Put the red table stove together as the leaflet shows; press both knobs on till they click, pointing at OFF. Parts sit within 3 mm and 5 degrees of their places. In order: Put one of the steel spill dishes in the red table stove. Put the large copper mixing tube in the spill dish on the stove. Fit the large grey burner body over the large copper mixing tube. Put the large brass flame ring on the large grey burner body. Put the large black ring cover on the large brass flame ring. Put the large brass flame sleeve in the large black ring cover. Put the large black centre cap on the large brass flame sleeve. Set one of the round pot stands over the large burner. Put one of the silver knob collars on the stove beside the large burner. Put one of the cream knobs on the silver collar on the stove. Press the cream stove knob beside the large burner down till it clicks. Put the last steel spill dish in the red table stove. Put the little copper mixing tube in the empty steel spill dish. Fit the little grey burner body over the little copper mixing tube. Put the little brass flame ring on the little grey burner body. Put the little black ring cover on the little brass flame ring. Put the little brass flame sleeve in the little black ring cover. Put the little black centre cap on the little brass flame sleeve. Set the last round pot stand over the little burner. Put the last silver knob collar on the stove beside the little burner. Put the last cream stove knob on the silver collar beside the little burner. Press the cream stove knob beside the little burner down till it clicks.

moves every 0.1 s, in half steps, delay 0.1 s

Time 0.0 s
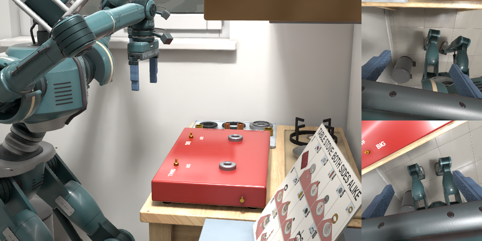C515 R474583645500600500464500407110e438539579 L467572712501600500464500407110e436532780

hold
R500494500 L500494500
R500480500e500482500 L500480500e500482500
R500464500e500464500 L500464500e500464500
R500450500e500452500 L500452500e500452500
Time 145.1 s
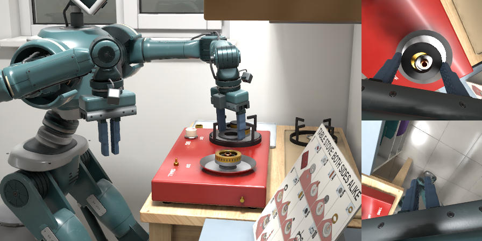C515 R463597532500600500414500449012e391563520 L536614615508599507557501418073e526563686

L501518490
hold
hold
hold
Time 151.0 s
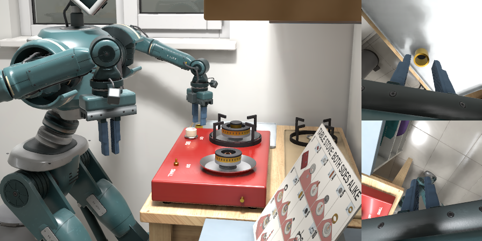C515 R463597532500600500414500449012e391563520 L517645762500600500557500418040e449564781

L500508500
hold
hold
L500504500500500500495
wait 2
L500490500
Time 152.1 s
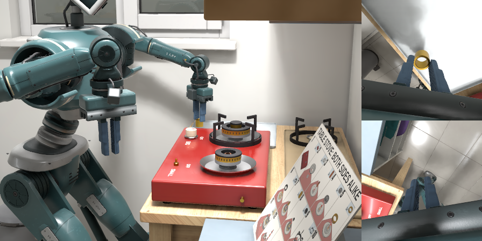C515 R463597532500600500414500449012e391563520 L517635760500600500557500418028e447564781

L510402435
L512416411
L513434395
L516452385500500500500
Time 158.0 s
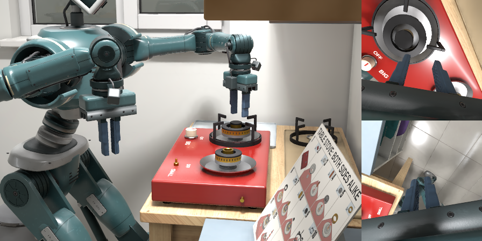C515 R463597532500600500414500449012e391563520 L547610672500600500557500418042e517562743

L531498629e443500580
L529498627
L530500625
L532506625500500502500
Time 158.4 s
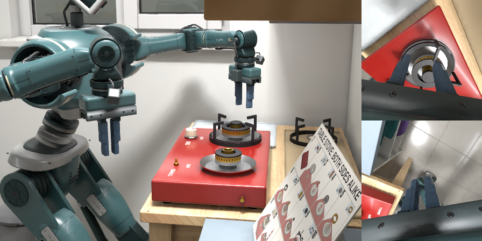C515 R463597532500600500414500449012e391563520 L554609700500600500557500418042e505562758

L530520625
L530536623
L528554617
L525570606
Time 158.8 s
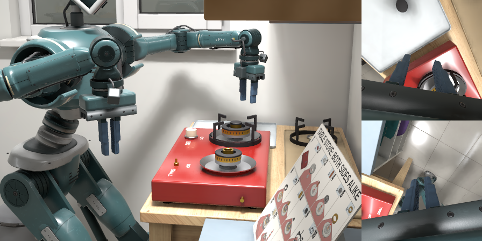C515 R463597532500600500414500449012e391563520 L560615726500600499557500418042e496565766

L521578590
L518584576
L514570553
L509548533
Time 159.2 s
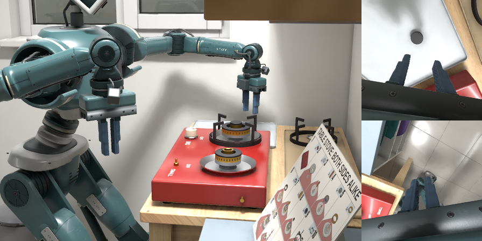C515 R463597532500600500414500449012e391563520 L564631744499600500557500418042e494568767

L505526514
hold
L500502500
hold
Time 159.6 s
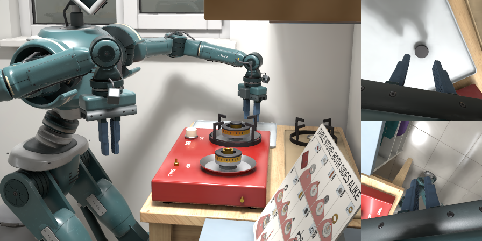C515 R463597532500600500414500449012e391563520 L565636747500600500557500418042e494568767

hold
L500514500
L498530500
L498550500
L500558498
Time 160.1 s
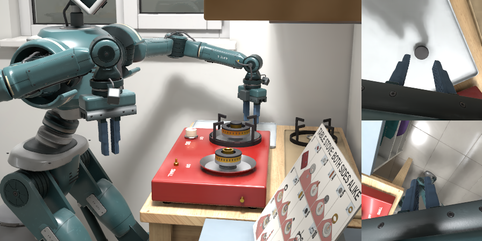C515 R463597532500600500414500449012e391563520 L565640747500600500557500418042e495569767

L500550498e509506493
L500532500500500500482e506500495
L500514500
L500506500
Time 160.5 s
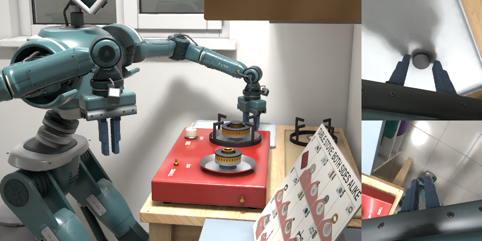C515 R463597532500600500414500449012e391563520 L565649747500600500557500418033e496570765

L500502500
hold
hold
L500488500
L500470498500500500490
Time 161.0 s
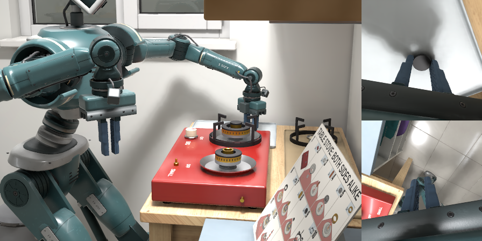C515 R463597532500600500414500449012e391563520 L565649747500600500557500418031e496570765

L501436494
L497410488
L492394471
L488390449
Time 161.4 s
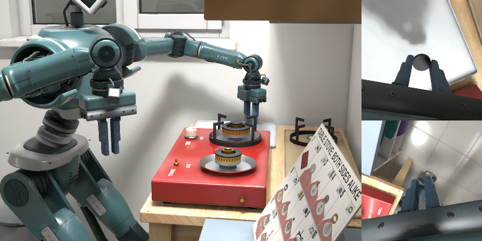C515 R463597532500600500414500449012e391563520 L564632744500600500557500418031e494567767

L482402424
L478422404
L473444385
Re500502500 L472462377500500500500e537488471
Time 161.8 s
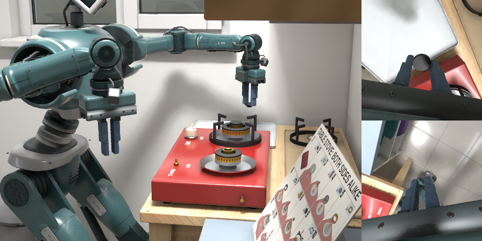C515 R463597532500600500414500449012e391563520 L559614721500600500557500418031e497565765

L471474373
L470480375
L470482375
L471482373
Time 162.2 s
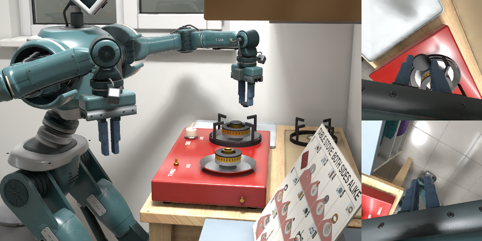C515 R463597532500600500414500449012e391563520 L553610698500600500557500418031e507563756

L471482373e556488428
L471482371e555482420
L470482375
L470482375
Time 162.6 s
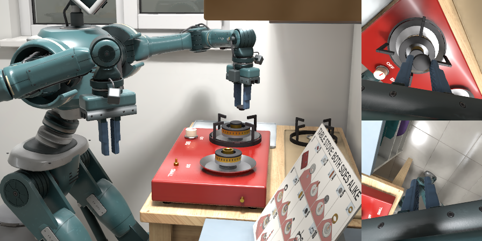C515 R463597532500600500414500449012e391563520 L547606671500600500557500418031e519560739

L470482375
L471482373
L471484371
L471490373
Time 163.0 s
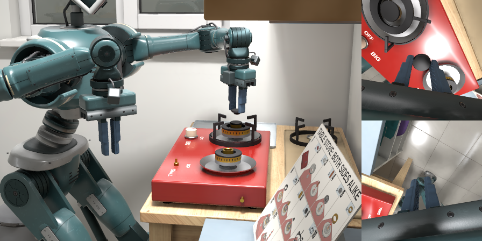C515 R463597532500600500414500449012e391563520 L541602645499600500557501418031e526558717

L471506371
L472522379500500498500e499498388
L475540394
L479548414
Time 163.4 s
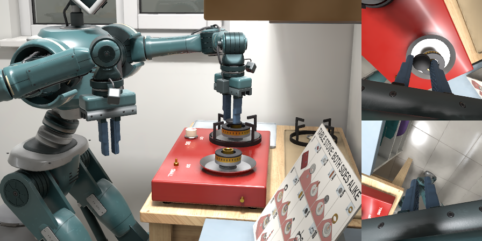C515 R463597532500600500414500449012e391563520 L535606619500600501557501418031e527557693

L489546445
L495534469498500500500
L499518490
L500506498
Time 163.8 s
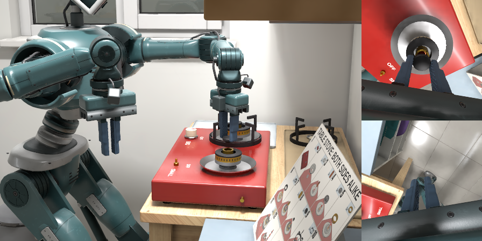C515 R463597532500600500414500449012e391563520 L533613611500600500557500418031e526561685

hold
hold
L500510500
L498522500
L498528500
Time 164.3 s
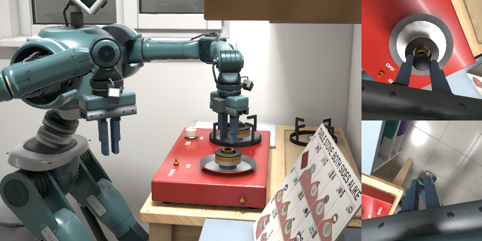C515 R463597532500600500414500449012e391563520 L533616611500600500557500418031e526562685

L500526500
L500520500
L500518500
L500522500
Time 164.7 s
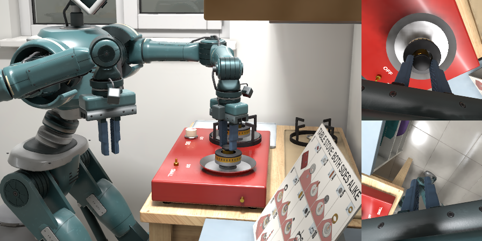C515 R463596532500600500414500449012e391563520 L533619611500600500557500418031e526564685

L500526500
hold
hold
hold
L500512500
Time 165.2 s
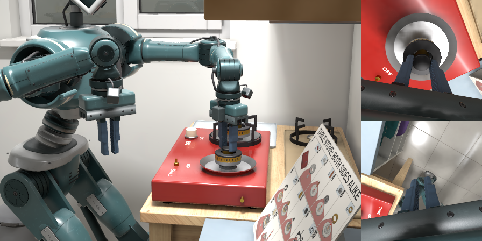C515 R463597532501600500414500449012e391563520 L533620611500600500557500418031e526564685

L500502500
L500500500
L500500500500500500510
hold
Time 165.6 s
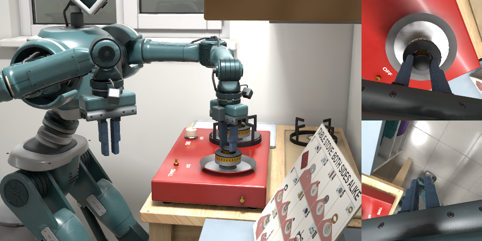C515 R463597532500600500414500449012e391563520 L533620611500600500557500418037e526564685

hold
hold
L500498502
L502488504
L507474511
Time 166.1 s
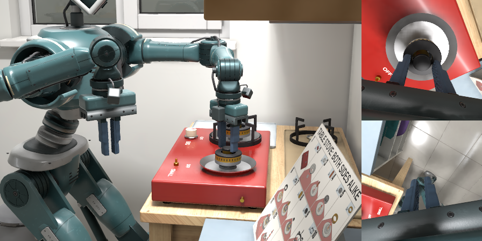C515 R463597532500600500414500449012e391563520 L533618611500600500557500418041e526564686

L523462534502500498500
L541456562502500496481
L559464587502500494500
L568478602504500494500
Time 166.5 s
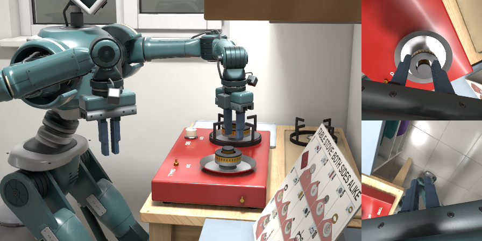C515 R463597532500600500414500449012e391563520 L541611623503600501557499418030e527560696

L571490608506500495500
L573496611504500494500
L575498613504500494500
L575498613504500494500
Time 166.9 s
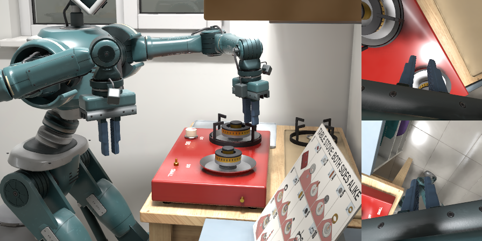C515 R463597532500600500414500449012e391563520 L556610646507600504557500418022e527559714

L573500610504500494500
L573500609504500494500
L573498609507500493500
L573498610507500493500
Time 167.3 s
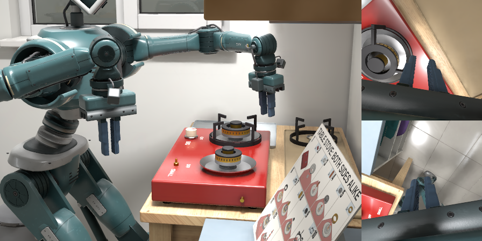C515 R463597532500600500414500449012e391563520 L572609670511599508557500418022e524559727

L573500610505500492500
L573502610504500494500
L573512610504498494500e488500527
L571522608505498492500
